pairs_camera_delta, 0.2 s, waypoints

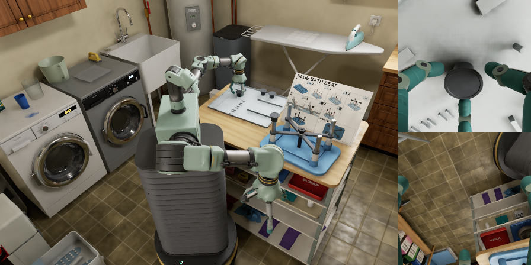R 226 260 984, 9 77 63, 1 -63 77, 142, tips 0 -82 147, 71 41 147, -71 41 147. L 282 -283 2020, 9 77 63, 65 -52 55, 58, tips 0 37 146, 32 -19 146, -32 -19 146. Base. Camera 1952, -9 -77 -63

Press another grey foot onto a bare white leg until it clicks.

R: position x=+0 y=+0 z=+0 rotation rx=+0.1 ry=+0.0 rz=+0.0 | L: position x=+0 y=+8 z=+6 rotation rx=+0.0 ry=+0.0 rz=-0.1 thumb thumb_x=+0 thumb_y=+1 thumb_z=+0 index index_x=+0 index_y=+0 index_z=+0 middle middle_x=+0 middle_y=+0 middle_z=+0 | base forward=+0 left=+0 turn_left=+0.0
